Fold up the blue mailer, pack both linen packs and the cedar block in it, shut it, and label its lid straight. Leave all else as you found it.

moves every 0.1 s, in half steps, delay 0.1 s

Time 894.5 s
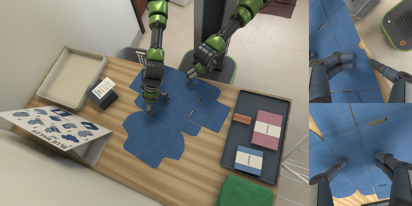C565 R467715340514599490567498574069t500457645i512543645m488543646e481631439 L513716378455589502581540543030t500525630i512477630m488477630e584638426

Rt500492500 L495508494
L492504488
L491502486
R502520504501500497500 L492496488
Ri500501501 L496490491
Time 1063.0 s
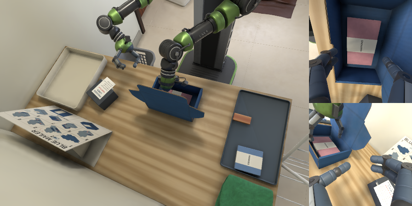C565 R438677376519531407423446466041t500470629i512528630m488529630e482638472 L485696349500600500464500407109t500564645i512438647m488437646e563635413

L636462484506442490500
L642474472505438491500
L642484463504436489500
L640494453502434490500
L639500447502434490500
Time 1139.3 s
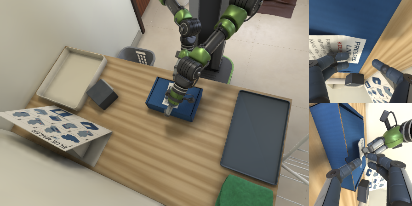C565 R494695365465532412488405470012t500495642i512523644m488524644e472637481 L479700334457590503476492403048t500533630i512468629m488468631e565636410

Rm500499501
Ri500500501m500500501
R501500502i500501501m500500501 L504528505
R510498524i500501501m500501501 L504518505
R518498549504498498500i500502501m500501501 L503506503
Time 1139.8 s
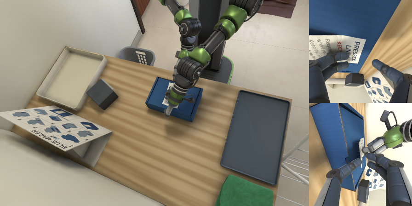C565 R494695365464532412488405470011t500495642i512523645m488523645e472637481 L479700334457590503476492403048t500533630i512468630m488468631e565636410

R510506565514484496500i500501501m500501501 L503494503496500500500
R493514566524470496500 L501486502494500496500i500487507
R473522559533456495500 L498488494483504481500
R461528551536450494500 L496494484472508464500i500490502
R458536539536450492500 L496500474462510451500i500495500
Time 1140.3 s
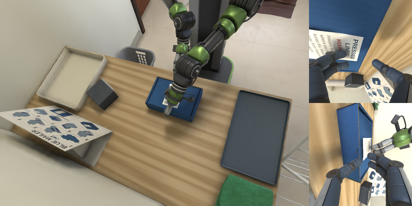C565 R493697376479544413492410456013t500495642i512524646m488525646e467635490 L479698333462592500474489404052t500533630i512460637m488468631e565636411

R461544527534454492500 L496506469460510445500i500500499
R470554506524466494500 L497510471466508456500i500504498
R480562489 L499516477476506469500i500506498
R486550478 L501520487486504482500i500507497
R489530474 L503522497i500507498
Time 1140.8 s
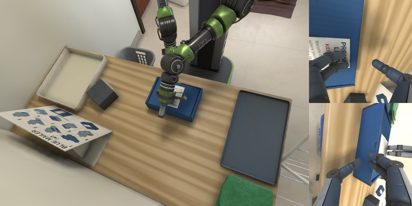C565 R487707379502560420501420440013t500495642i512524646m488525646e475634496 L478699328489598481464479409052t500533630i512461633m488468631e557633408

R493514483 L508518514i500506499
L514512529
L519512540i500503501
Rm500503501 L522510547
L523510551i500497502m500497502
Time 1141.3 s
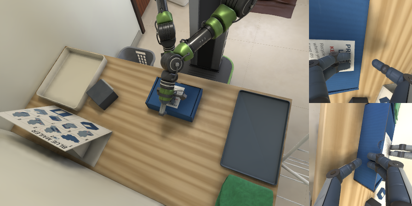C565 R486710376502560420502420440012t500495642i512524646m488523646e476635492 L480701331492598479463478410045t500533630i512472629m488471629e558634409

L523508551m500495502
Rm500504501 L523508551i500495502
Rm500505501 L525508550i500494503m500494503
L523510551i500493503m500493503
L523510551i500492503
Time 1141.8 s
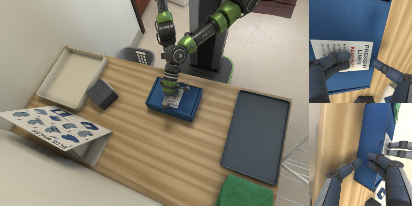C565 R486710376502560420502420440012t500495642i512524646m488523646e476636492 L484701341492597479463478410045t500533630i512471630m488470630e566637416

L523510551m500493502
L523510551i500492502
L523510551
L525510548i500492502m500494503
L518510538
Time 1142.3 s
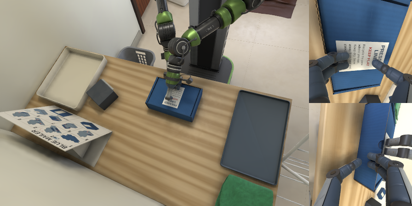C565 R486710376502560420502420440012t500495642i512524646m488523646e476636492 L487701350492597479463478410048t500533630i512469630m488468630e571638421

Rm500503501
hold
hold
hold
Li500495503
R500498500t500487502i500514497m500515497 L505506502t500504506i500490508m500489508
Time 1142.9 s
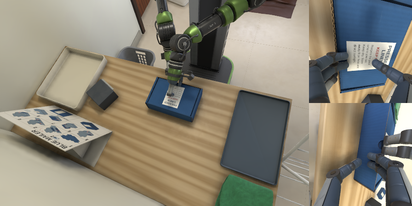C565 R486710376502560420502420440012t500495642i512524646m488523646e476636492 L489701353492598479463478410049t500533630i512467630m488468630e574638423

R502498510t500473493i500508485m500509485 L503492503t500512516i500483517m500482517
R501494523t500475487i500505485m500507486 L506478504i500483517m500482517
R492488538t500485487i500497489m500499490 L517470504i500485513m500483513
R477478549t500498492i500500496m500500496 L535466501i500483507m500481507
R454462552t500501497i500498499m500498499 L567456494m500485503
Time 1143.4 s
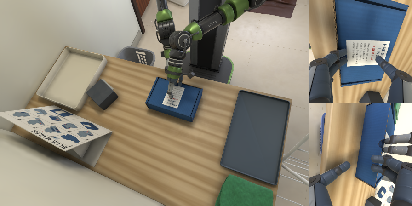C565 R485709380502560420502420440044t500469631i512529631m488529631e476635494 L490696353492598480463478410071t500545645i512457648m488458648e574638423

R435450553t500502500 L595446489i500493501m500491500
R422440552t500501500 L617440484i500502499m500503498
R418438552 L625440483i500507497m500508497
R415438551 L629442481i500507497m500508497
R418440547 L620446482
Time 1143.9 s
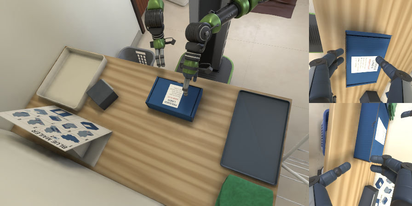C565 R472699390503560420502420440040t500471629i512528631m488528631e483631505 L509686350491598480463478410075t500545646i512454648m488453648e586638430

R441456535 L588460487i500501499
R465476521 L551476492
L521490498
hold
hold
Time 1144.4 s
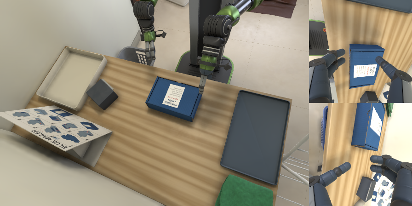C565 R463693395502560420502420440040t500471629i512528631m488528631e495629507 L522680348491597479463478410072t500545646i512456647m488456647e592637438

hold
hold
hold
R502498504
hold
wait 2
